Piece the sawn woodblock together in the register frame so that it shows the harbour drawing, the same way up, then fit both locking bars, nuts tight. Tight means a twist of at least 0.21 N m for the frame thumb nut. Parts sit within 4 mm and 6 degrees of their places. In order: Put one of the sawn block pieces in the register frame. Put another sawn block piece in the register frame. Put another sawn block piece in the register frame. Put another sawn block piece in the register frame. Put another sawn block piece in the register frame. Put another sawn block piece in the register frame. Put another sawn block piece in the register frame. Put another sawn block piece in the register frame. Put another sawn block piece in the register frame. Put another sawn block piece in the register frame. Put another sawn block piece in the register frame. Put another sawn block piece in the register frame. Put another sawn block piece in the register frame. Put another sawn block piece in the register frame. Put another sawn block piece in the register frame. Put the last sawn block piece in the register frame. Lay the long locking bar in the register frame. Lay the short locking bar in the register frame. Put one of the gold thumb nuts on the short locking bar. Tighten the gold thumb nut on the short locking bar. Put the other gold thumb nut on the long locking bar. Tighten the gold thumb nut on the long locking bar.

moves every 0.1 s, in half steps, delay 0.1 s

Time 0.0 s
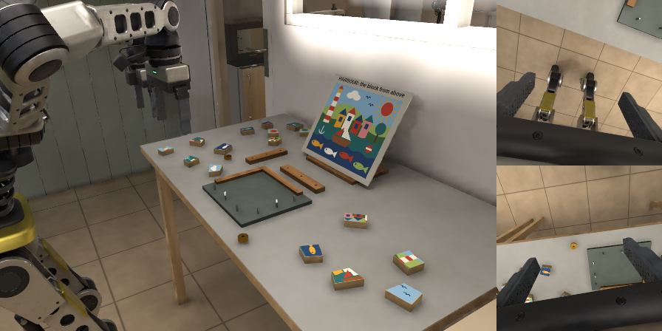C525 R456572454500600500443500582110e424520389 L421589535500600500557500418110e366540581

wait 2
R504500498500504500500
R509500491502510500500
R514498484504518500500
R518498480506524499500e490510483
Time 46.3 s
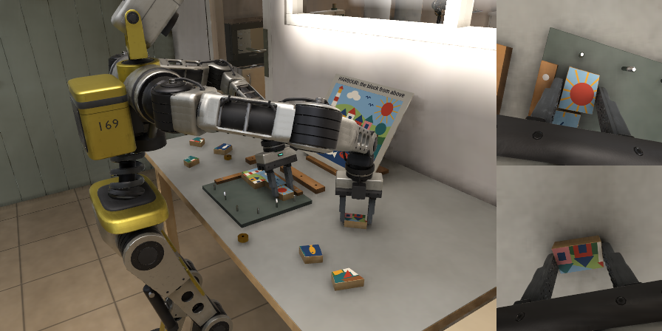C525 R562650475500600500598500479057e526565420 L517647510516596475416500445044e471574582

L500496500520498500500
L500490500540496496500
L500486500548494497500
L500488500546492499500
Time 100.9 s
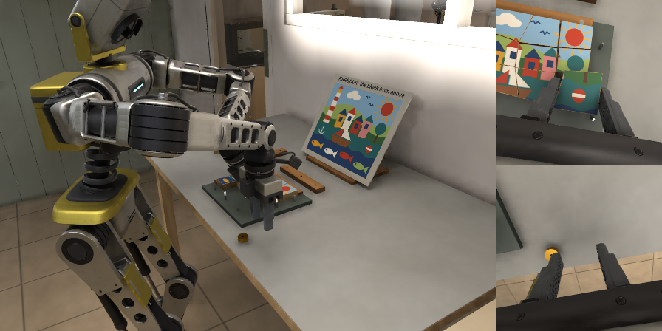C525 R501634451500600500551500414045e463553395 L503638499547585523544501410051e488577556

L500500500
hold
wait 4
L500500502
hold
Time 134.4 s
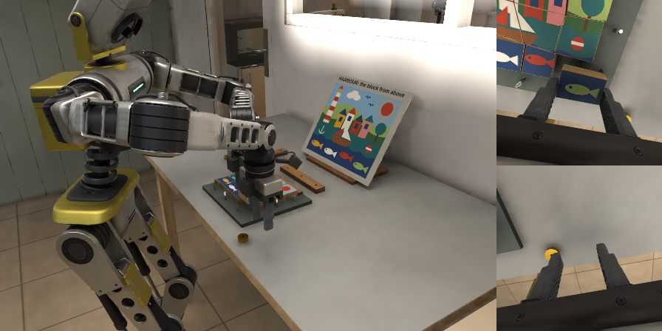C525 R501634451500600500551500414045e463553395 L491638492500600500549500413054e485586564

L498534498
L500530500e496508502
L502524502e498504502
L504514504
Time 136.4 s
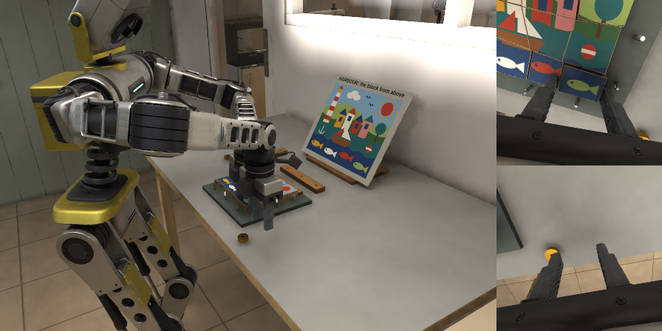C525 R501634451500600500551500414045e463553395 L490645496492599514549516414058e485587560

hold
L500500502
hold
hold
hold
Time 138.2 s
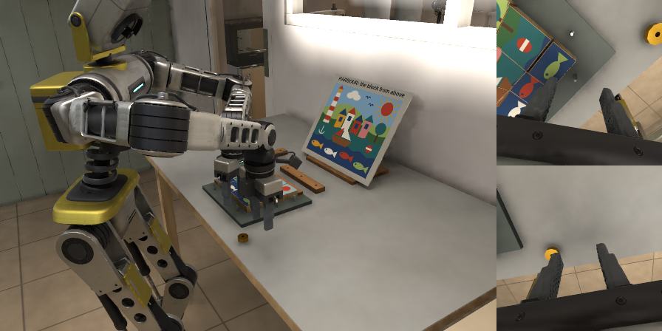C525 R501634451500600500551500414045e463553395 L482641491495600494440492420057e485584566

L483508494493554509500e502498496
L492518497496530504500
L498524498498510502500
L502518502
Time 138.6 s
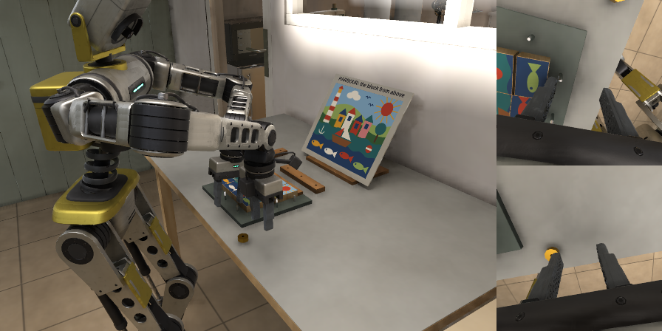C525 R501634451500600500551500414045e463553395 L478643489486599492414484451057e485584566

L504506504500500500500
L506500503
hold
L502500502
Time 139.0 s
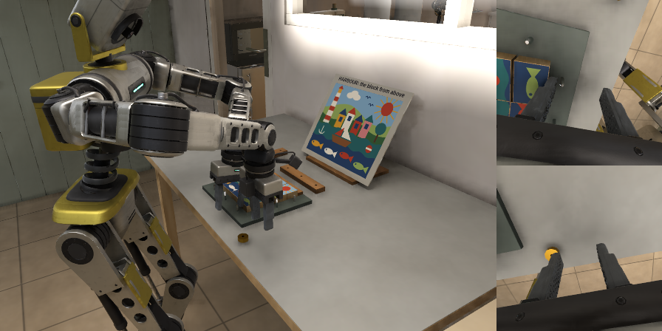C525 R501634451500600500551500414045e463553395 L479645490486599492414483451057e485585566

hold
hold
hold
L498492498
L498482500
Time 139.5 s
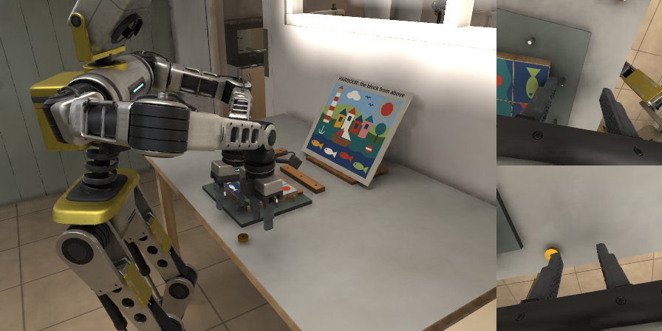C525 R501634451500600500551500414045e463553395 L479645490486599492414484451057e485585566

L507466507
L522458520502500498500
L551470545502500496500
L576486571504500496497
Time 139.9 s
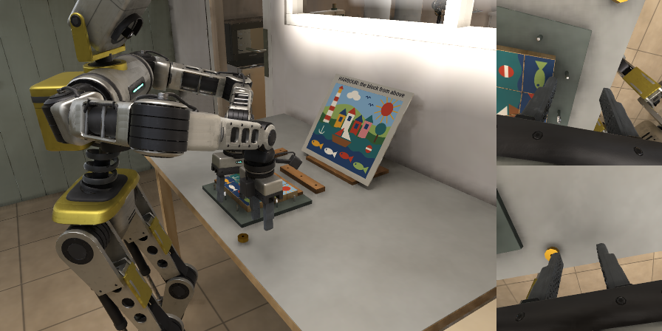C525 R501634451500600500551500414045e463553395 L481639492487599492414484451057e485582568

L589496585503500494500
L591498585505500493500
L591500585505500493500e487478548
L591498585505500493500
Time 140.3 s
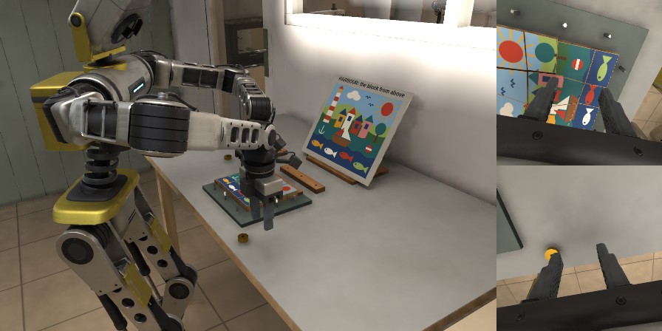C525 R501634451500600500551500414045e463553395 L499637508491599495414489451054e483578580

L591498585505498491500
L591498585503498492500
L589498583503500492500
L582498578503500494500
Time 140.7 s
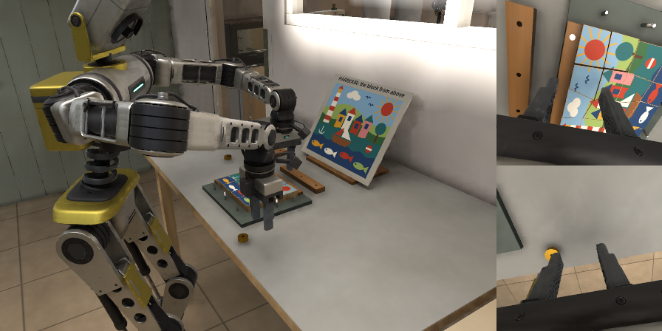C525 R501634451500600500551500414045e463553395 L519636526496600497413495450054e481575587

L564498558503500494500
L542498536504500496500
L522500518
hold
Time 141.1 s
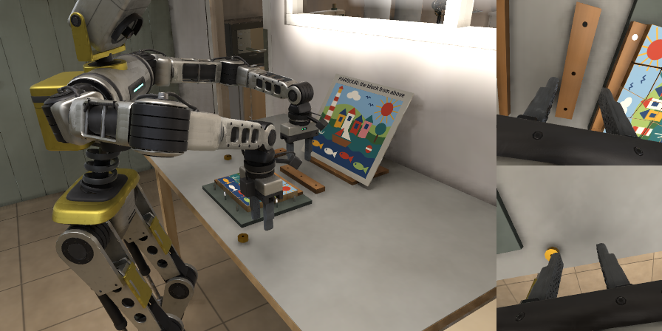C525 R501634451500600500551500414045e463553395 L533636539499600500413499450054e480574588

hold
L500500500
L500500500
hold
L500504500
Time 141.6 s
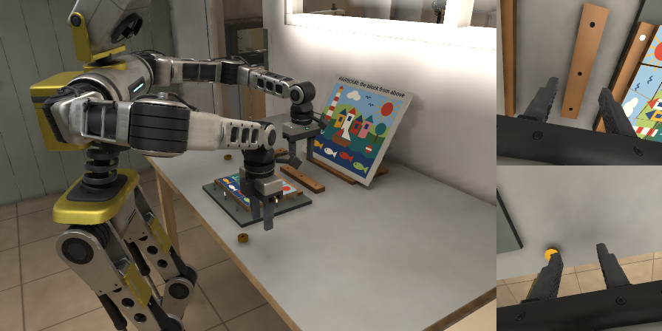C525 R501634451500600500551500414045e463553395 L534636540500600500413500450054e480574588

L500520500
L500540498e501510494
L500552498
L500552498
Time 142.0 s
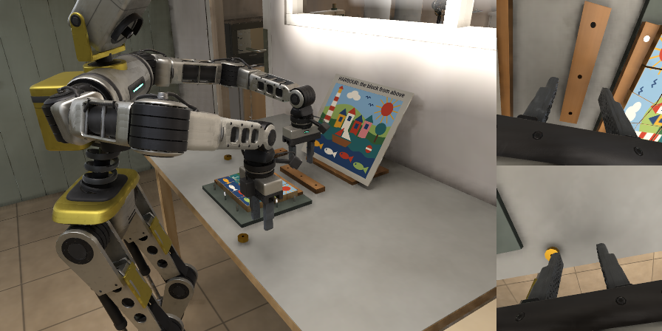C525 R501634451500600500551500414045e463553395 L534640540500600500413500450054e481575588

L500540500
L500524500
L500512500
L500506500
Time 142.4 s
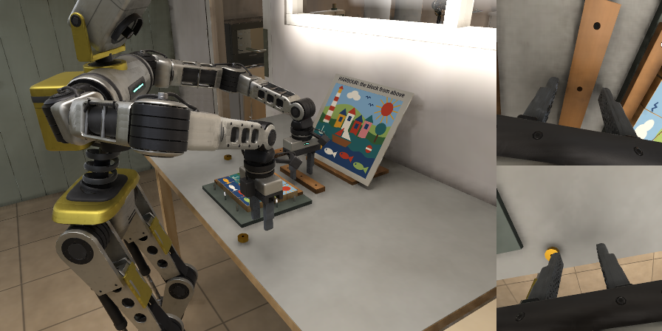C525 R501634451500600500551500414045e463553395 L534649540500600500413500450054e480579586

hold
hold
L500500500500500500472
hold
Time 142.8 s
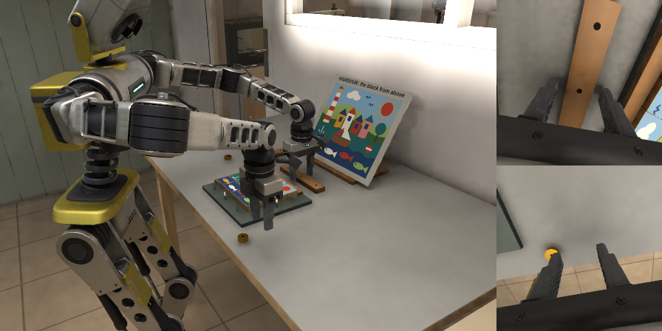C525 R501634451500600500551500414045e463553395 L534650540500600500413500450054e480579586

hold
hold
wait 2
L500474500500500500490
L494450497
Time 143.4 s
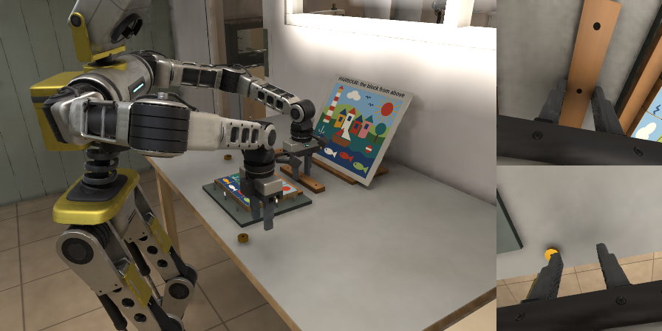C525 R501634451500600500551500414045e463553395 L534650540500600500413500450034e480579586

L468436481
L434444465
L404464450e490484523
L385490437e493496513
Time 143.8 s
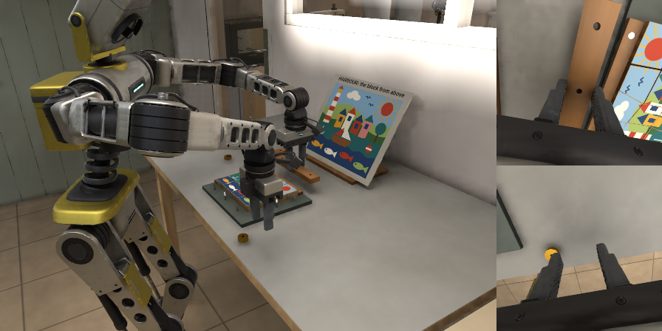C525 R501634451500600500551500414045e463553395 L527638536500600500413500450034e479575590

L378500432
L376502432
L377502434
L383504438
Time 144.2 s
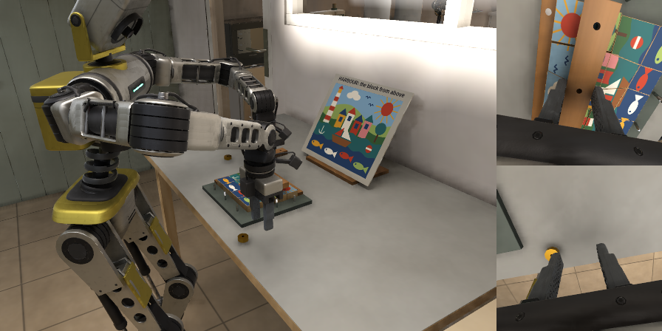C525 R501634451500600500551500414045e463553395 L502637522501600500413501450034e479575591

L409502451
L438502466e511508473
L468500481e508500483
hold
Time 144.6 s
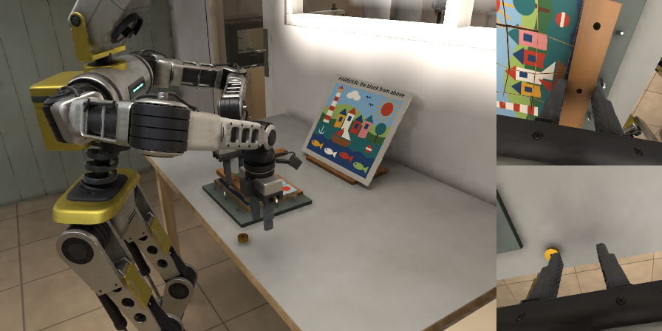C525 R501634451500600500551500414045e463553395 L482637512500600500413500450034e481579584

L498500498
hold
hold
L498500498
L494500497
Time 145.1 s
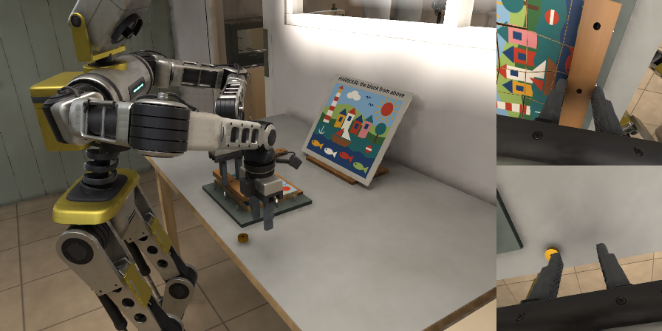C525 R501634451500600500551500414045e463553395 L480637511500600500413500450034e482579583

L491502495
L489502495
L489502493
L489502493
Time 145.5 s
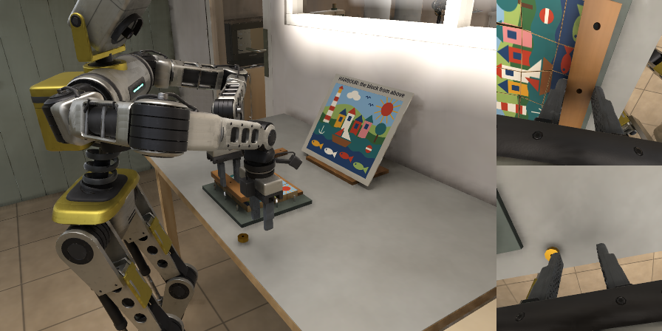C525 R501634451500600500551500414045e463553395 L479638510500600500413500450034e482579582

L491502495
L491502495
L491502495
L489502493
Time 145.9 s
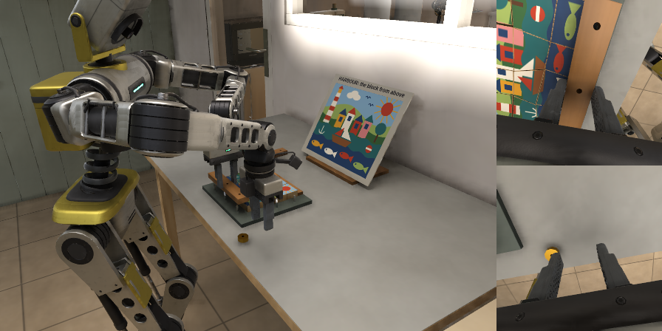C525 R501634451500600500551500414045e463553395 L477638509500600500413500450034e482580581

L491504495
L496506496
L498510500
L500512500
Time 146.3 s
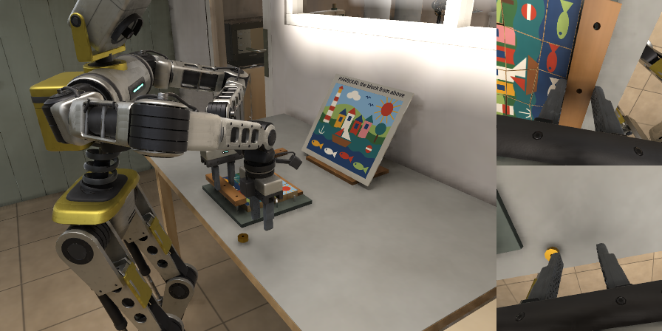C525 R501634451500600500551500414045e463553395 L475639508500600500413500450034e483581579

L500512500
L500510500
L500510500
L500512500
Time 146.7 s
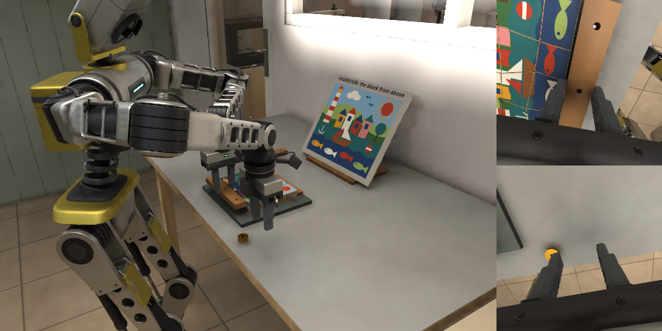C525 R501634451500600500551500414045e463553395 L475642508500600500413500450034e482582579

L500512500
L500510500
L500506500
hold
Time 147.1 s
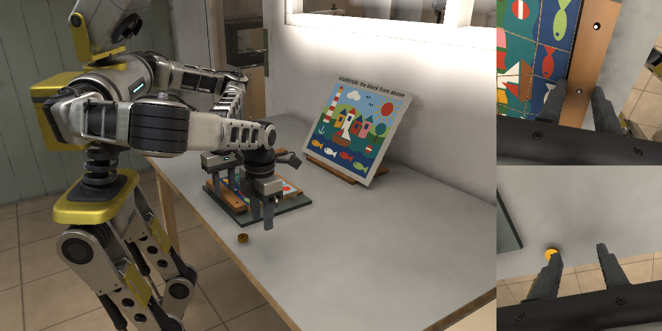C525 R501634451500600500551500414045e463553395 L475644508500600500413500450034e482583579

hold
L500500500500500500510
L500500500500500500504
hold
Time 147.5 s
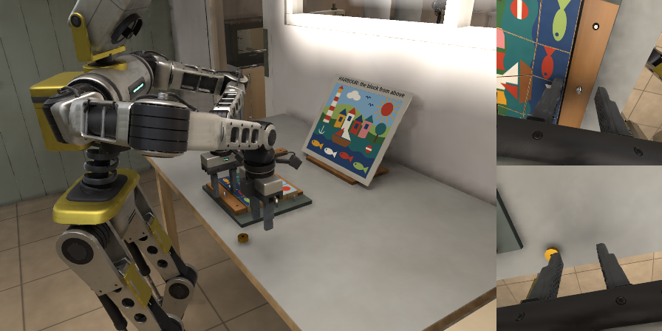C525 R501634451500600500551500414045e463553395 L475644508500600500413500450042e482584579

L500494500
L500486500
L505472510500496500500
L508460521500488500500
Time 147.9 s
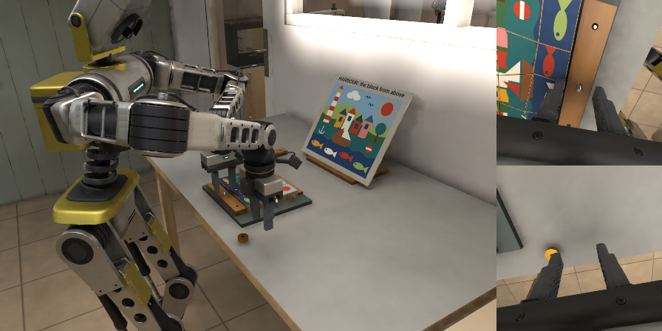C525 R501634451500600500551500414045e463553395 L475642508500600500413500450038e482583579

L521468552500470500500
L535486585500452500516
L543496608500440500500
L546498616500434500500e434478599
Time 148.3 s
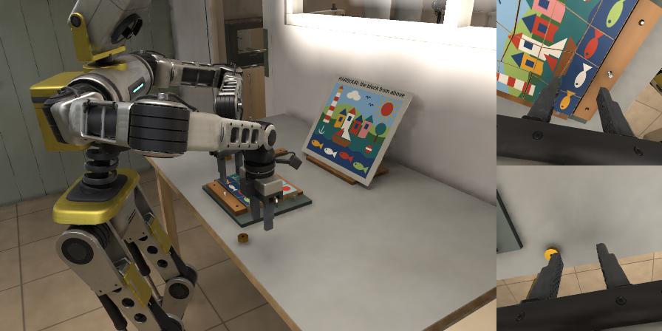C525 R501634451500600500551500414045e463553395 L481637522500600500430500429054e478579591

L548500618500432500500e429474590
L548498618500432500500
L548498618500432500500
L548500618502432500500
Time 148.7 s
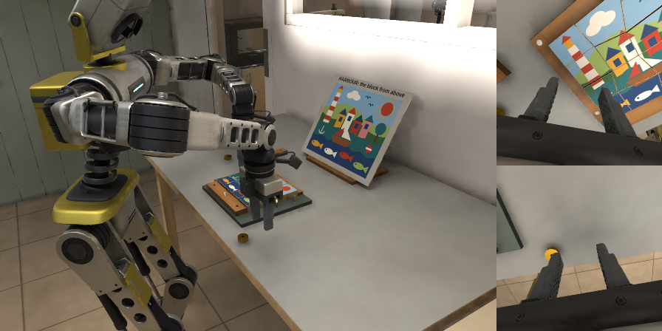C525 R501634451500600500551500414045e463553395 L491636547500600499473499404054e463574611

L548500618502434500500
L546498616500434500500
L545498610500436500500
L540498600502442500500
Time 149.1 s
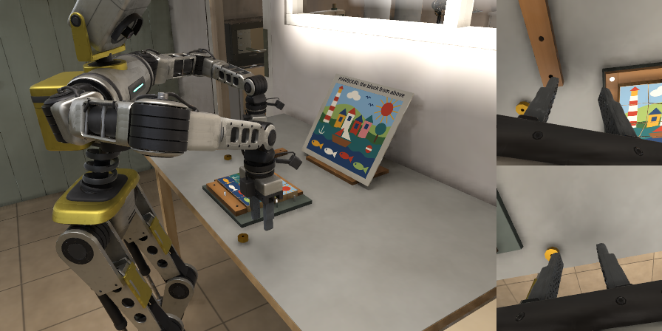C525 R501634451500600500551500414045e463553395 L501636572500600499523499403054e450571620

L532498575502458500500
L519500548500474500500
L511500525500486500500
L505500510502494500500
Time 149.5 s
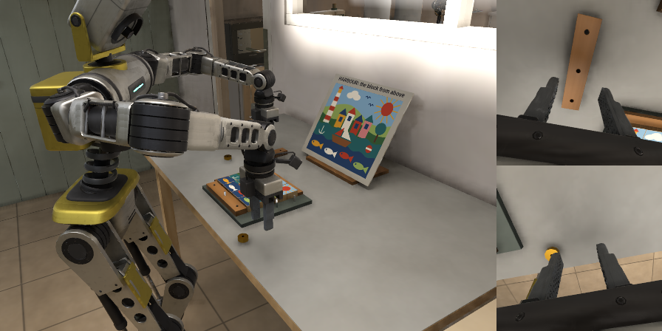C525 R501634451500600500551500414045e463553395 L507636586500600499549500413054e446570622

L502500502
hold
hold
L500520500e502496500
L500542500
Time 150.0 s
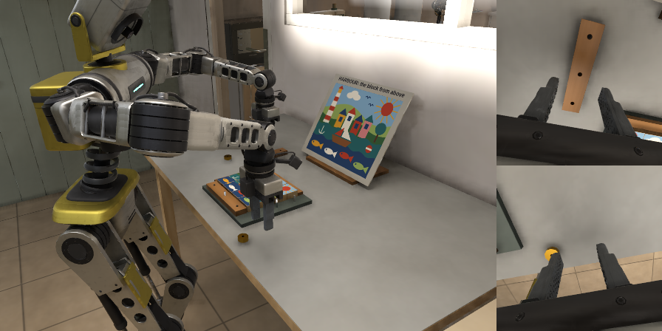C525 R501634451500600500551500414045e463553395 L507636587500600500550500414054e446570622

L502554500
L500554500
L500540500
L500524498
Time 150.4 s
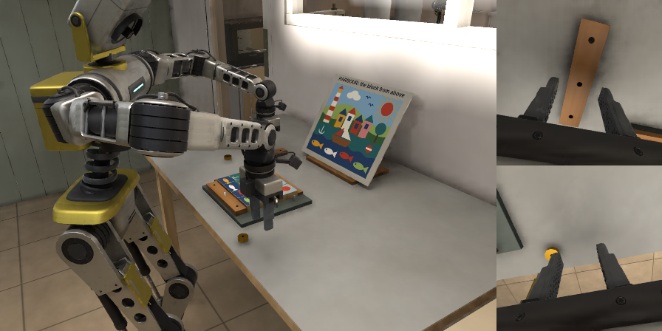C525 R501634451500600500551500414045e463553395 L508646587499600500550501414054e447572621

L500512500
L500506500
hold
hold
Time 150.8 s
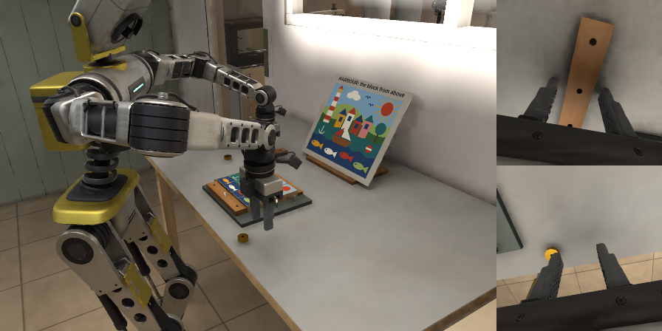C525 R501634451500600500551500414045e463553395 L508650587500600500550500414054e448573621

L500500500500500498472
hold
hold
hold
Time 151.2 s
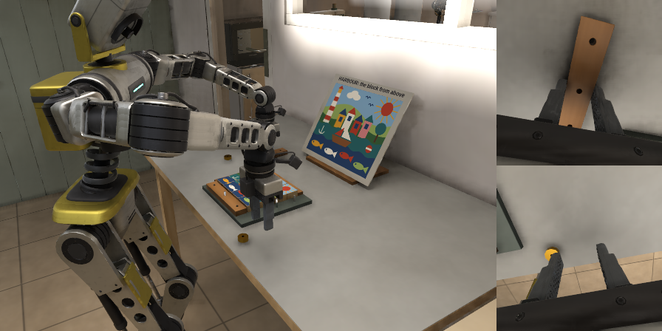C525 R501634451500600500551500414045e463553395 L508650587501600500550500414034e448573621

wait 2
L500476500500500500490
L499452494
L500438466
L501442432
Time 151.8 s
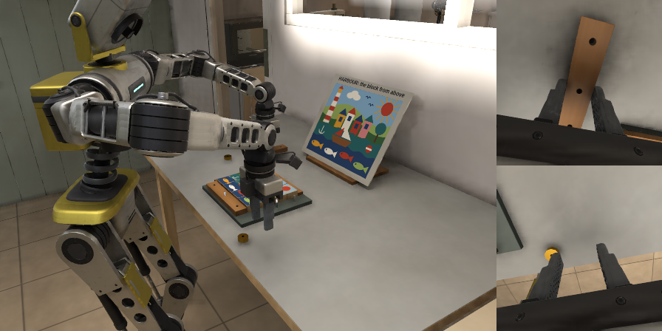C525 R501634451500600500551500414045e463553395 L508645587501600500550500414034e447572621

L503462397
L503488375
L502500365e577516444
L500502365e578516434
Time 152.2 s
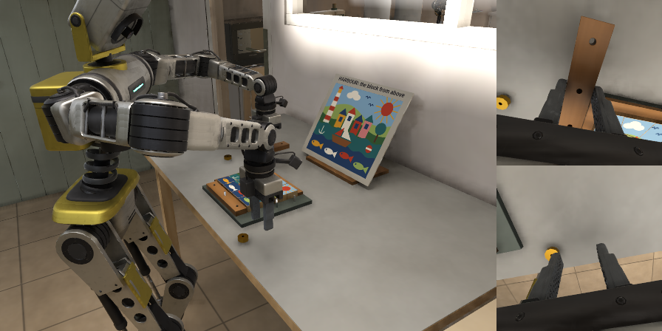C525 R501634451500600500551500414045e463553395 L508637567501600501550500414034e456573616

L500500365498502500500e575516426
L500500365e572516416
L502500367e567516407
L502500367e560516399
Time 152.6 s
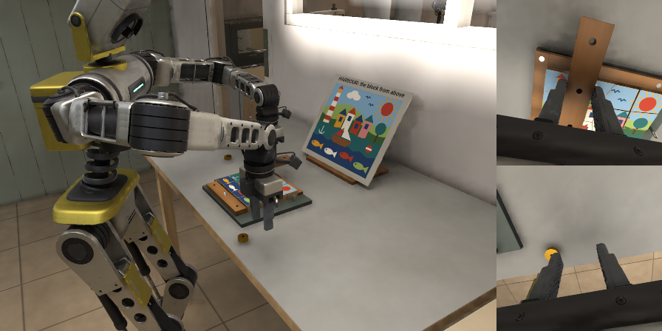C525 R501634451500600500551500414045e463553395 L508637537500600500550500413034e472576600

L500500367e553512392
L501500375e543508391
L502500403
L501500436
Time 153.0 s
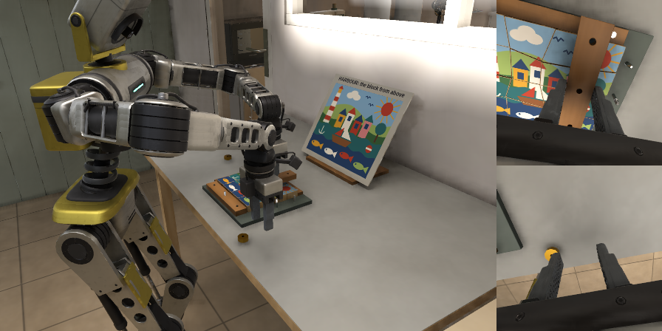C525 R501634451500600500551500414045e463553395 L508637509500600500550500413034e484579577

L501500468
L501500488
hold
hold
